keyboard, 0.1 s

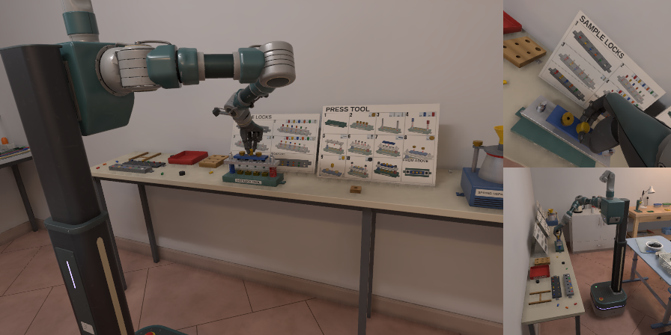R -31 321 1213, 0 100 0, 43 0 90, 14, tips 14 30 124, 24 59 125, 6 60 125, -10 43 56, -22 41 51. Base. Camera 457, -2 31 95, 100 8 0

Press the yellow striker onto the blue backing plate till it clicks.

> x14
